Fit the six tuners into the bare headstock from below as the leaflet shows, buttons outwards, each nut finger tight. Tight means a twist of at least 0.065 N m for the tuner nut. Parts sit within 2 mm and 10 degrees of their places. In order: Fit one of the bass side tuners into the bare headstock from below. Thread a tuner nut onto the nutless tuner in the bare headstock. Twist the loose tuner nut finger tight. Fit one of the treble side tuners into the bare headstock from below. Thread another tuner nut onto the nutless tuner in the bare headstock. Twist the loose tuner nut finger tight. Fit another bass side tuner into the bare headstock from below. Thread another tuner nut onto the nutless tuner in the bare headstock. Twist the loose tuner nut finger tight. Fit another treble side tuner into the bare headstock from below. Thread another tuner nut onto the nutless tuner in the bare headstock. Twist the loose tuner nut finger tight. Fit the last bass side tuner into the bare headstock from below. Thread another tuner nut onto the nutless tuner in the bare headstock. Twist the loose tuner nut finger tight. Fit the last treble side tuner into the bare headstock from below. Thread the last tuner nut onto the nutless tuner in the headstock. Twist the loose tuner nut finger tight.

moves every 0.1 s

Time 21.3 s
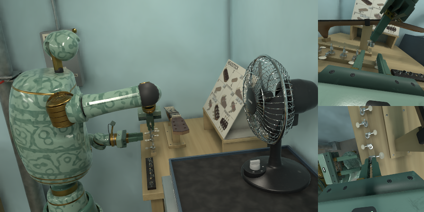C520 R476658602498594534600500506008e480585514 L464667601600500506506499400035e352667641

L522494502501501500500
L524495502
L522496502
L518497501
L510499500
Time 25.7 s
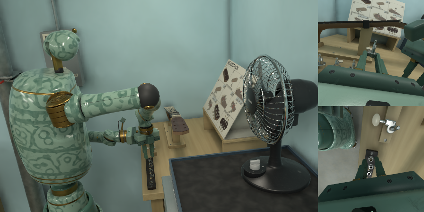C520 R472680568500600500588500547022e480585509 L476665602600500505505500400023e362669641

R499508500e500504504
R499503500500500500478e500501501
hold
hold
hold
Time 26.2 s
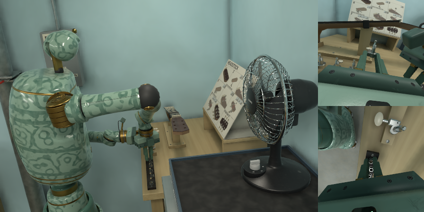C520 R472682568500600500587500549012e480586509 L476665602600500505505500400023e362669641

hold
hold
R500492500
R501481500500499500500
R501466500500494500500
R501455500500488500500 L499499498
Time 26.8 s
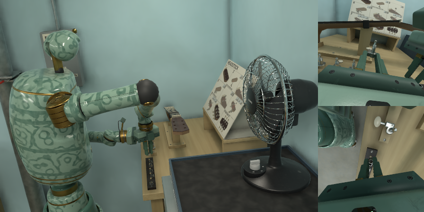C520 R472672568500600500585500553012e480581507 L476665602600500505505500400023e362669641

R502448499500484500500 L500497492
R502445499500482500500 L501496483500499500500
R503444499499481501500 L502493468
R502445499499480501500 L503491457
R503445499499480501500 L506489450
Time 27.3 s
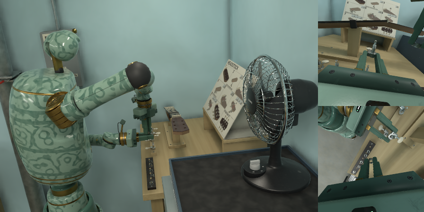C520 R473644568500600500562500578012e475563501 L478662588600500506506500400023e366670630

R504446499500480500500 L511488449500499500500
R510447499500478500500 L522488454
R518452499500476500500 L533489462e545492475
R533466500499474501500 L544492474500501500500e558488492
R546482501499474501500 L550494485e560484500
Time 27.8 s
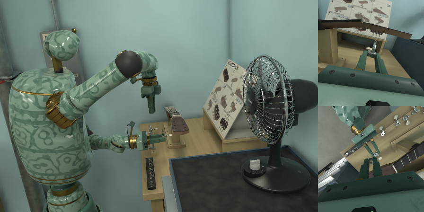C520 R484621567500600500525500597012e469552498 L495657569600499507507500400023e386668614

R552498501500477500500 L552496495e554481501
R553508500500480499500 L550497500
R553512500500481499500 L539498502
R550513500500482499500 L526499502500501501500
R538510500500486499500 L513499502
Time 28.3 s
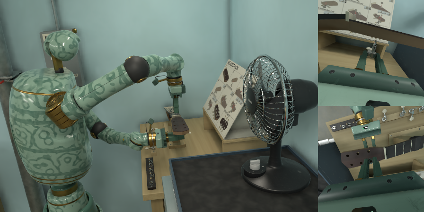C520 R510625568499600500490500599012e473559506 L515656569600500506506500400023e406659613

R525507500500491499500
R512504499
hold
R500500500
hold
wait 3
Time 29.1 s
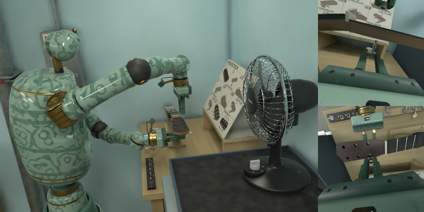C520 R515626569500600500485500599012e474561510 L515656569600500506506500400023e406659613

L499497500
L499492499
L499488498
L500485498
L500485499
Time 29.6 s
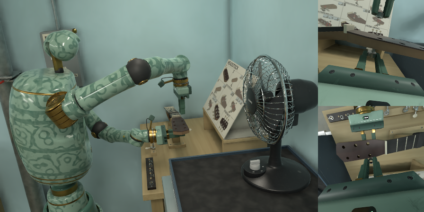C520 R515626569500600500485500599012e474561510 L515651569600500506506500400023e407658613

L499486500
L499488500
L499489500500500499500
L499490500
L499490500
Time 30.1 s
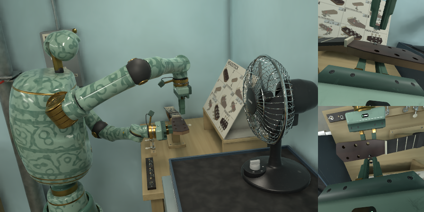C520 R515626569500600500485500599012e474561510 L515646569600500506506500400023e407658613

L499492500
hold
hold
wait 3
R498504498
R497509497
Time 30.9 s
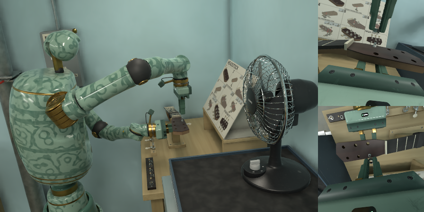C520 R515627568500600500485500599012e474562509 L515645569600500506506500400023e408658613

R497511498
R498510499
R499508499
R499508499
R499507500
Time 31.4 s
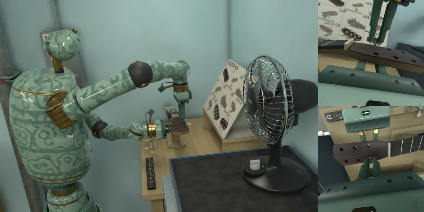C520 R514632568500600500485500599012e475564508 L515645569600500506506500400023e408658613

R498506500
R498503500
L499498499
hold
hold
R499500500500524500500
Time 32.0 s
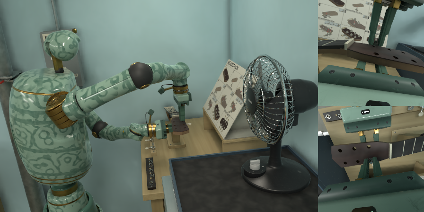C520 R514634568500600500485500599012e476565508 L515645569600500507507500400023e408658613

R499500500500549499500
R499500501500561499500
R499500501500563499500e499497502
R499500500500562500500
R499500500500563499500
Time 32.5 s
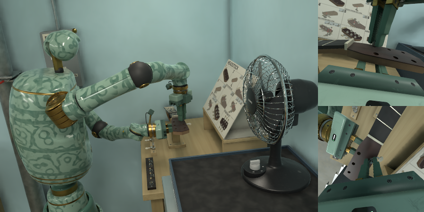C520 R514634568500600500575500566012e475564508 L515645569600500506506500400023e408658613

R499500500500563499500
R499500500500562499500
R499500500500562500500
R499500500500563500500
R499500500500562499500
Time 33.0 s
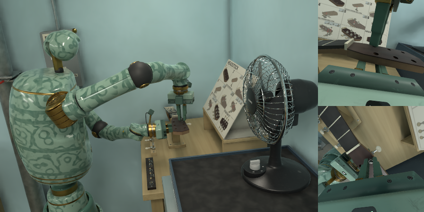C520 R514634568500600500592500460012e476564508 L515645569600500506506500400023e408658613

R499500500500562499500e499496503
R499500500500562500500
R499500501499562500500
R499500501499562500500
R499500501500562499500
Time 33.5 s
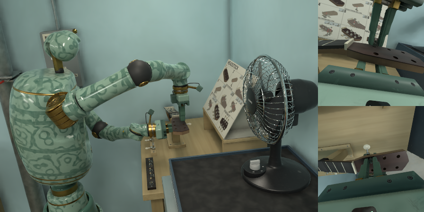C520 R514634567500600500505500400012e475563509 L515645569600500506506500400023e408658613

R499500501500563499500
R499500500500562500500
R499500501500562500500
R500500501500562500500
R500500501499562499500
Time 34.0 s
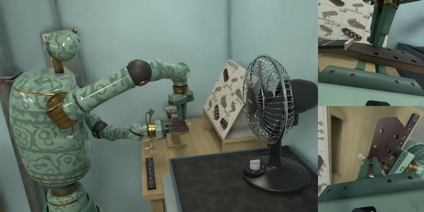C520 R514634567500600500412500452012e475562509 L515645569600500506506500400023e408658613

R500500501499562499500
R499500501500563499500e498496501
R499500500500558499500
R499500500500537500500
R500500501500515500500
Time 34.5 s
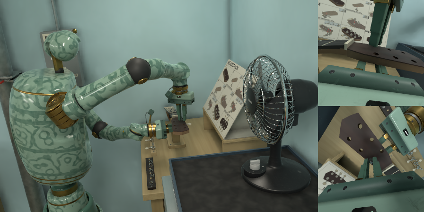C520 R514634567500600500410500544012e474561510 L515645569600500506506500400023e408658613

hold
hold
R499499500500500500500
hold
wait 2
R499499500500500500510
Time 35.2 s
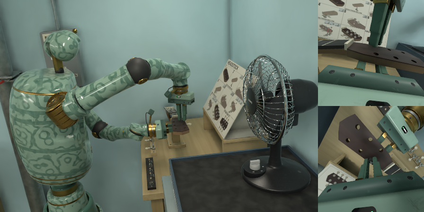C520 R514634567500600499413500549012e474561511 L515645569600500506506500400023e408658613

R499499500500500500509
R499499500500498500500
R499500500501479500500
R500500501501456500500
R500500500501443500500
